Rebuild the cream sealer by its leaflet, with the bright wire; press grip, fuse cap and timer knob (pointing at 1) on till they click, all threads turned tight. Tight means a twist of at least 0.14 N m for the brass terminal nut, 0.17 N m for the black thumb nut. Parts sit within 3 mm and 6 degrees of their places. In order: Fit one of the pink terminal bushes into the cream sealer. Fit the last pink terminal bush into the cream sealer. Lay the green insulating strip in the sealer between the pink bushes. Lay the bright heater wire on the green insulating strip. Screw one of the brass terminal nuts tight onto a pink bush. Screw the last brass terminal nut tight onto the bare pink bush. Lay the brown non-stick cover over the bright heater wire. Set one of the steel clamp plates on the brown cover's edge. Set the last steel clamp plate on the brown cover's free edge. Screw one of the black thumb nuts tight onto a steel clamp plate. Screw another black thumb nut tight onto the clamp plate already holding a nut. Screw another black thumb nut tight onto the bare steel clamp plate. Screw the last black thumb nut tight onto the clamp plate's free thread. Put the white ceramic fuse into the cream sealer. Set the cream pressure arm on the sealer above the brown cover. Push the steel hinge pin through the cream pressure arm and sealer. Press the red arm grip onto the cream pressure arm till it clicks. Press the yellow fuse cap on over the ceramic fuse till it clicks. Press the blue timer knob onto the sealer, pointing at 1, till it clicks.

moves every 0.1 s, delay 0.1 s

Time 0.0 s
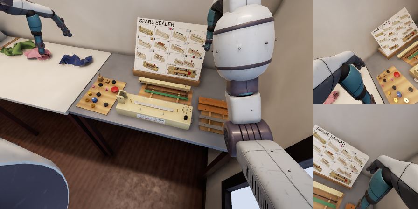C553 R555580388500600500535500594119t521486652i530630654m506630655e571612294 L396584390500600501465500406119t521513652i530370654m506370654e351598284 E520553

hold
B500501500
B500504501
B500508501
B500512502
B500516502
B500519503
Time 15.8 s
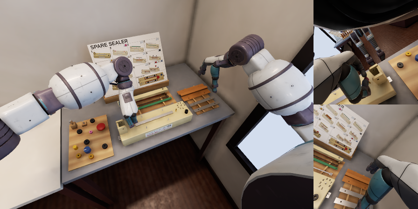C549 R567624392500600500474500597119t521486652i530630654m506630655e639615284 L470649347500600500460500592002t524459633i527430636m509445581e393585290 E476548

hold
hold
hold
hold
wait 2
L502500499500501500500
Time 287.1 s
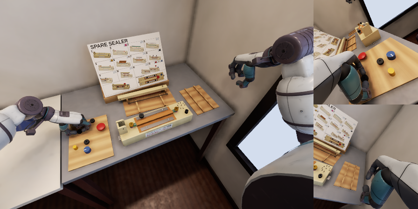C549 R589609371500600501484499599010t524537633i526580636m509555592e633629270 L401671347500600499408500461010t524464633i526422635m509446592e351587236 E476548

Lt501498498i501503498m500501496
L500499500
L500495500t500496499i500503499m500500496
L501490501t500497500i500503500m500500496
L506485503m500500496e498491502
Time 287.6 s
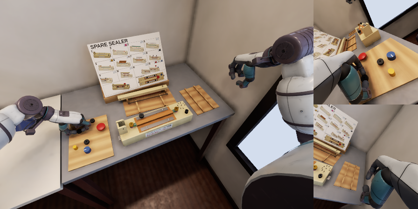C549 R589609371500600501484499599010t524537633i526580636m509555592e633629270 L401671347500600499408500461009t525464632i527422634m509446588e351586236 E476548

L512483506i500504499m500500496e499491506
L521484511t501496499i501504499m500500496e502493512
L528488514e506498517
L536489518t500496499m500500497e509499522
L541490521e512500526
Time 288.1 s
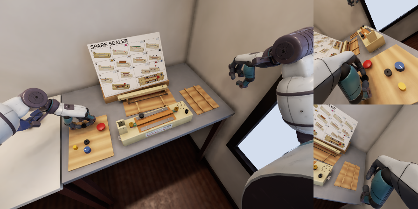C549 R589609371500600501484499599010t524537633i526580636m509555592e633629270 L410662352500600499408500461009t524464633i527423635m509446582e351583240 E476548

L546493523i500504498m500499498e516502530
L548493525501500500500e518501532
L550493525e519501532
L550494523501500500500m500499499e520502532
L551493522e521501532
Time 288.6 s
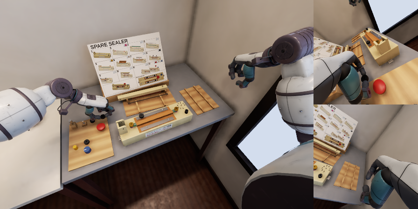C549 R589609371501600501484500599010t524537633i526580636m509555592e633629270 L433659363500600500408500461009t524464633i526423635m509445579e360584256 E476548

L551492520e522499531
L552493517e523500529
L553494513e523500527
L554494511501500500500e523499526
L554493508e523499525
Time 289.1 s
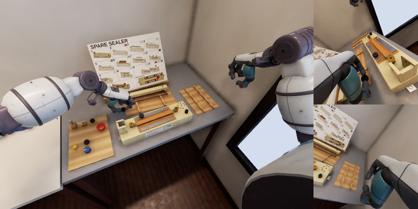C549 R589609371501600501484500599010t524537633i526580636m509555592e633629270 L460656372500600500408500461010t524464633i526423635m509444579e371584271 E476548

L554493506e524499524
L555493504e525499523
L554494503501500499500e526499523
L553494503e526499522
L548495503e525499520
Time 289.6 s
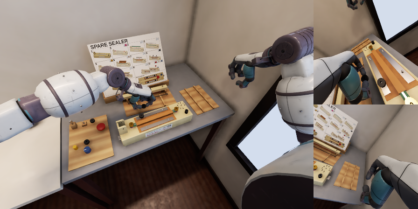C549 R589609371501600501484500599010t524537633i526580636m509555592e633629270 L487653375500600501408501460010t524464633i526423635m509444579e384583284 E476548

L543495503501500500500
L535497503
L529499502
L520502501
L513503500
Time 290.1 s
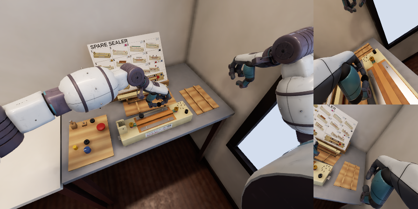C549 R589609371501600501484500599010t524537633i526580636m509555592e633629270 L506651376500600502408501461010t524464633i526423635m509444579e396583293 E476548

L506503500
hold
hold
hold
L500500499
L501501498500501500500
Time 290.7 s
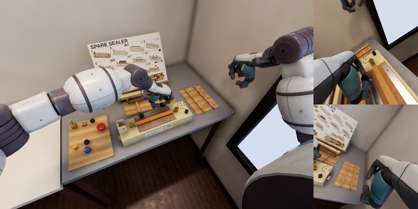C549 R589609371500600501484499599010t524537633i526580636m509555592e633630270 L508652376500600502408501460010t524464633i526423635m509444579e398584294 E476548

L502502496
L502503495
L502503495
L501502497
L501502499
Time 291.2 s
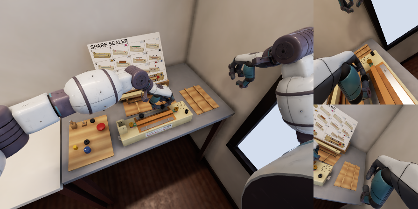C549 R589609371500600501484499599010t524537633i526580636m509555592e633630270 L509653374500600502408501461010t524464633i526423635m509444579e398584293 E476548

L500503500
L500504500
L500503500
L500503500
L500503500
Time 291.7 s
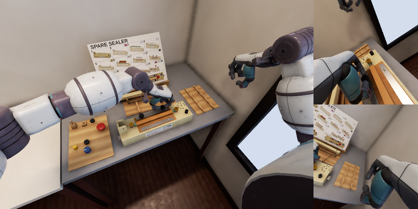C549 R589609371500600501484499599010t524537633i526580636m509555592e633630270 L509654374501600502408501461010t524464633i526423635m509444579e398585293 E476548

L500503500e501498501
L500503500
L500502500t501495498i500504499
L500504499
L500502500
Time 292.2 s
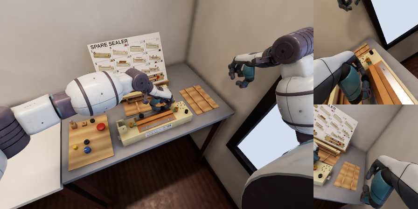C549 R589610371500600501484500599010t524537633i526580636m509555592e633630270 L509656374500600502408501461009t524463633i526423635m509444579e399585293 E476548

L500502500
L500502500
hold
hold
L498501505499500500500t501497499i501503499
L495501509t500499500i500501500
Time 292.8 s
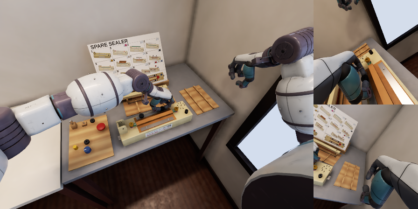C549 R589609371500600501484499599010t524537633i526580636m509555592e633630270 L509657374501600502408501461009t524463633i526423635m509444579e399586293 E476548

L489501509t499500500i500499500
L485501504t499501500
L494501486
L508500471t500502500i500500499e489498494
L521501477t500503500i501503498
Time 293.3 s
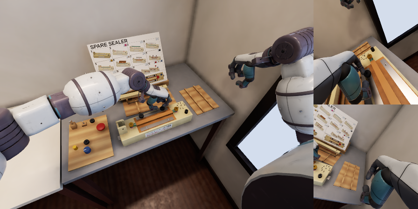C549 R589610371500600501484500599010t524537633i526580636m509555592e633630269 L506657375501600501408501461013t524464633i525417637m509444579e397586291 E476548

L524500497500500501500t500502500
L513499522t500501500i500500499m500501503
L495500533i500498500m500501504
L477501523m500501505e497498499
L473501506t493495498e484498492
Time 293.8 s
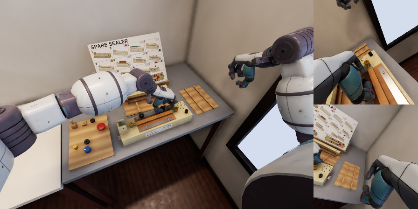C549 R589609371500600501484499599010t524537633i526580636m509555592e632630270 L513657374500600500408500461016t531469634i526419635m509445580e402586295 E476548

L488502481t496496499m500500503e480499489
L506501468t499499500m500500505e485501491
L523499476m500500505e503500501
L526500496i501506498e516501509
L513498523i500502500m500500503e521500512
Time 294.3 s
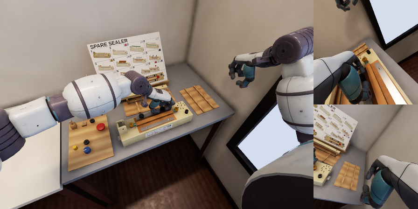C549 R589609371500600501484500599010t524537633i526580636m509555592e633630270 L509657369500600501408500461014t524465633i526416635m509446588e397586292 E476548

L494502534e515500509
L476502524e497499499
L470503507t488496499e484500490
L487505483t491496498e481502487
L507501469t498499500m500500501e485501491
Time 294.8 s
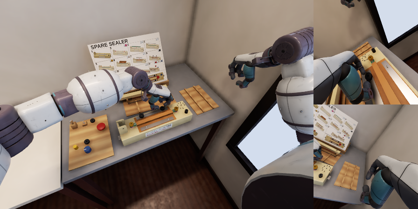C549 R589609371500600501484499599010t524537633i526580636m509555592e633630270 L507657377500600501408500461014t525467633i526418635m509446591e399586294 E476548

L524500476i500502499e502501501
L526500495t501500501i501506498e516502509
L512497523t501500500e520499512
L494501533e515500509
L476502524m500500501e497500499
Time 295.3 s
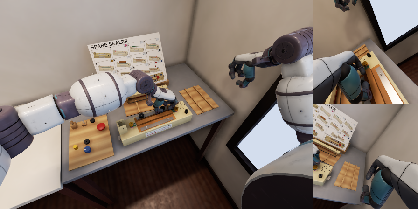C548 R589609371500600501484499599010t524537633i526580636m509555592e633630271 L513656373500600501408500461016t527468634i526418635m509446592e401586295 E476548

L471503508t492496499e484500490
L488506482t494496498i500499500e481502487
L507501468t498499500e485500490
L523499476t499500500e502500501
L526500496i501506498e516501509
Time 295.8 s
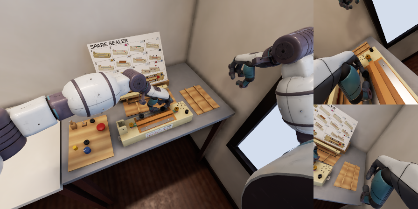C549 R589610371500600500484500599010t524537633i526580636m509555592e633629269 L506657373500600501408501460016t524466633i525413636m509446593e397585291 E476548

L513498522e521500512
L494501533i500501500e515500509
L476502524e497500499
L471503507t492495499e484500491
L488504482t493496499i500499501e481501488
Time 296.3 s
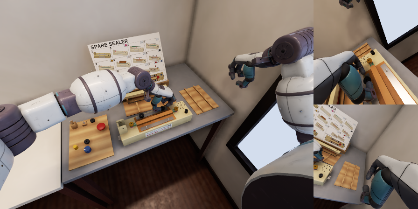C548 R589609371500600501484499599010t524537633i526580636m509555592e632630271 L511656377499600500408500460018t534471635i526418635m509446593e401585296 E476548

L506501468t498499500e485500490
L523500476e503501501
L526501496i501507498e516502509
L513498522i500502499e521500513
L494501533e515500509
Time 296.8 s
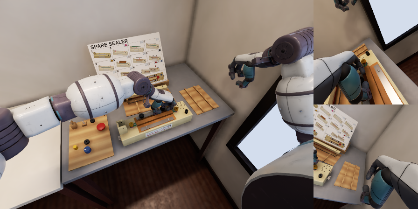C549 R589609371500600501484499599010t524537633i526580636m509555592e633630270 L511657370500600501408500461014t523466633i526417636m509446593e399586294 E476548

L476500524e497499499
L474501506t493494498e485500491
L489503480t498497499e481500488
L507500467e485500491
L523499476e503500501
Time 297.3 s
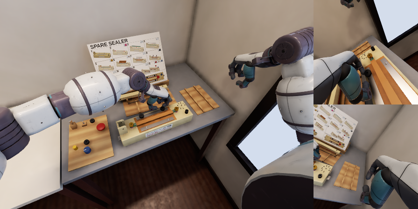C549 R589609371500600500484500599010t524537633i526580636m509555592e633629269 L505657375500600501408501460014t524466633i525416636m509446593e397586291 E476548

L525501497i501506498e516502509
L513498524t500501500e521499512
L495502533e515501509
L476502524t497498500e497500499
L471503507t492496499e484500490
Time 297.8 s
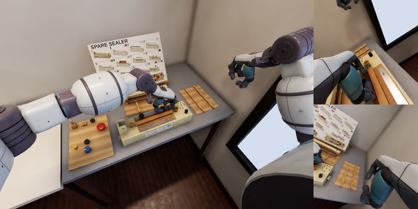C549 R589609371500600501484499599010t524537633i526580636m509555592e633630270 L513656374500600500408500461017t531469634i526418635m509446593e402586296 E476548

L488505483t493496498e481501487
L507500469t498499499e485500491
L523500476i500502500e502501501
L525500495i501506498e515502509
L512498522e521499512
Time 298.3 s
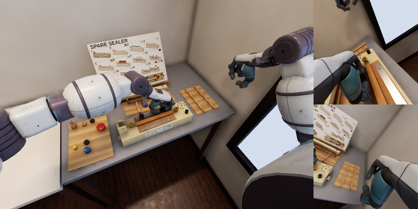C549 R589609371500600500484500599010t524537633i526580636m509555592e633630270 L510657369500600501408500461014t523466633i525417636m509446593e397586292 E476548

L496502533t501500501e516500509
L485502523i500499500e502500502
L485503508t490494499e493501496
L494505497t492494498
Lt498498499
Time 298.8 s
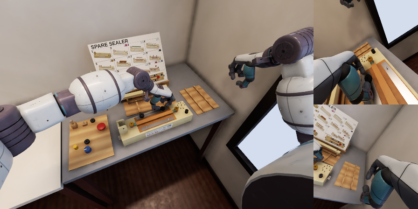C549 R589609371501600501484499599010t524537633i526580636m509555592e633630270 L509657377500600501408500461015t525467634i526418635m509446593e401586295 E476548

hold
Lt501501500
hold
hold
hold
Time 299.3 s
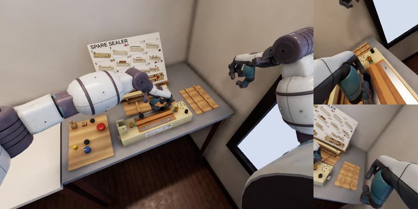C549 R589609371500600501484499599010t524537633i526580636m509555592e633630270 L509657376500600501408500461013t524465633i526418635m509446593e400586294 E476548

L499500501
hold
hold
hold
hold
L493500501500500499500
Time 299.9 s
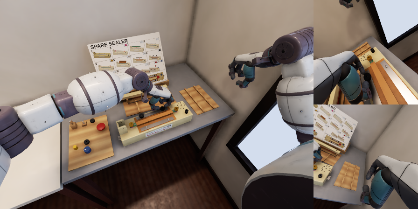C549 R589609371500600501484499599010t524537633i526580636m509555592e633630270 L508657376500600501408500461013t524465633i526418635m509446593e400586294 E476548

L488500498
L495500484
L511500471
L522501478i501504499e502499502
L524500498i501506499
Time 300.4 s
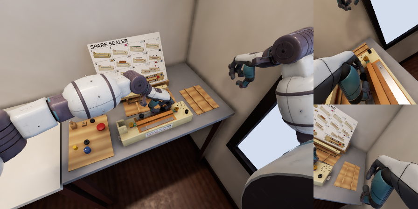C549 R589609371500600501484500599010t524537633i526580636m509555592e633630269 L509657369501600501408501461015t524465633i525415635m509446593e397587291 E476548

L512498523
L495501532500500500500
L478501524
L474503508t493494499i500499500e486499492
L490505482t496496499e482499489
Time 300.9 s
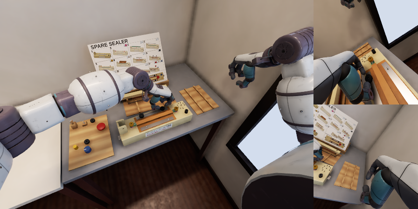C549 R589609371500600501484499599010t524537633i526580636m509555592e633630270 L508656378501600501408501460015t525467634i526419635m509446593e401586295 E476548

L507500468t499499500e485498491
L522498476
L523500496i501505498
L511499522i500502500
L494502533
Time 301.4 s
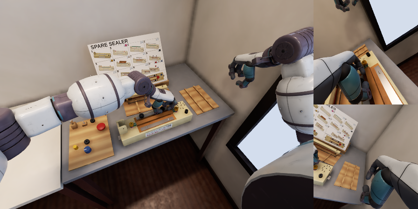C548 R589609371500600501484499599010t524537633i526580636m509555592e633630271 L513657371501600501408501461013t524466633i526418635m509446593e399586293 E476548

L478501524e499498500
L474503509e487498493
L490505484t494496499i500499500e483500490
L508502469t499499500e486501491
L521498476
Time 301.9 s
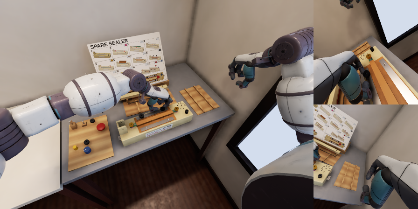C549 R589610371500600500484500599010t524537633i526580636m509555592e633629269 L507657373501600501408501460015t523465633i525414636m509446593e398586291 E476548

L522499495t501501500i501505499
L509498521i500502500
L494501533
L479501524e500497501
L478500507t493495498i500499500
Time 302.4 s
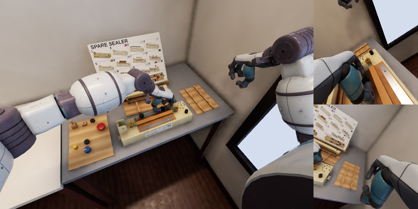C549 R589609371500600501484499599010t524537633i526580636m509555592e633630270 L510657377500600501408501460017t528470635i526418636m509446593e401587295 E476548

L492501481
L508500467
L521499476
L520500497t501500500i501504498
L509499522e517497512
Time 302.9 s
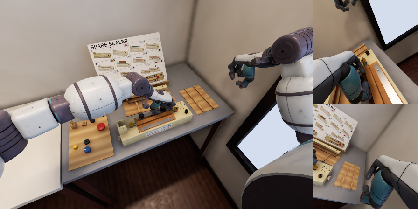C549 R589609371500600501484499599010t524537633i526580636m509555592e633630270 L511657370501600502408501460014t523466633i526417635m509446593e397587292 E476548

L493501532e513497510
L480499524e500497502
L480499506t494495498e490499494
L493501481i500500501e484500490
L508500468t500499500e486500492
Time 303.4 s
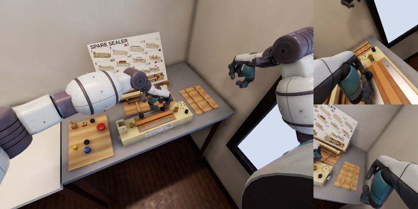C549 R589609371500600501484499599010t524537633i526580636m509555592e633630269 L507657377501600501408501461014t524466633i526418635m509446593e400586293 E476548

L520500476
L520501496t501500500
L508499522
L493501532
L480500524t498499500
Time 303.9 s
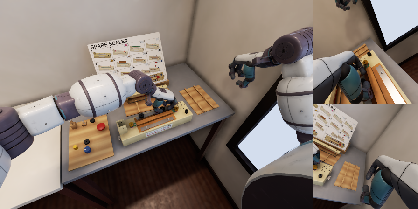C549 R589609371500600501484499599010t524537633i526580636m509555592e633629270 L512657373500600501408501461017t529469634i526418636m509446593e400586294 E476548

L480500506t494495498e490497495
L493502481t498498499e484497491
L508499468e487498492
L521499476t501500500i500501499e501501500
L520500496e512501507
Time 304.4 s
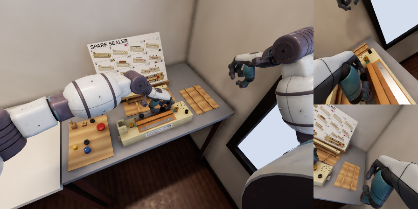C549 R589609371500600501484500599010t524537633i526580636m509555592e633630270 L509657369501600501408501461014t523465633i526416636m509446593e397586291 E476548

L508499521e517500511
L494502531500499500500e514500508
L488501518500493500500e499498500
L491503499500486500500t493497499e487501492
L499505489500477499500t494497499e487522483
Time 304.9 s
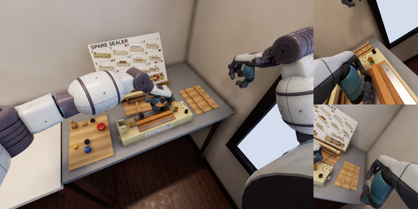C549 R589609371500600501484499599010t524537633i526580636m509555592e633630270 L509657376500600501411501455015t526467634i526418635m509446593e400586295 E476548

L501501493501469500500e497546476
L500498498501473500500t499499500e505545479
hold
hold
hold
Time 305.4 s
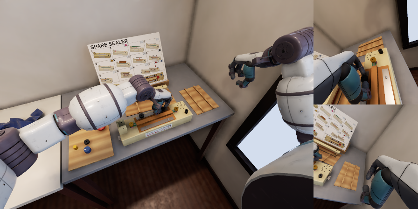C549 R589609371500600501484499599010t524537633i526580636m509555592e633630270 L509657374501600501432502427013t523465633i526418635m509446593e398600286 E476548

L500501501500500500500t501501500
Lt500498500i500502500
Lt500501500i500505500
L499500501
Lt500501500i500505500
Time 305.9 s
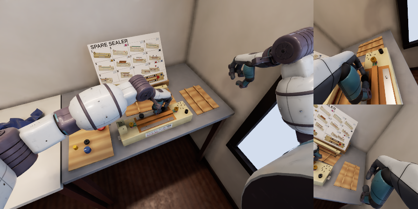C549 R589609371500600501484499599010t524537633i526580636m509555592e633630270 L509657374501600501432502427012t524465633i526421635m509446593e399600286 E476548

Lt500499500i500501500
Lt502488496i502510495m500500498
L500500499500501500500t503478491i504518490m500501496
L500500500500506500500t503474487i505523486
L500499500500511500500t503476488i504522487m500500496
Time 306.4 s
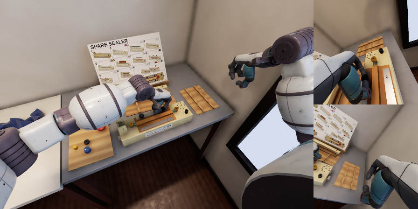C549 R589609371500600501484499599010t524537633i526580636m509555592e633630270 L509657374501600501431502427007t524462632i528424634m509446590e399600286 E476548

L501499500500514500500t503475488i504524486m500500496
L501499501500515500500m500500496
L501499501500515500500m500500496
L501499501500514500500m500500496
L501499501499514500500
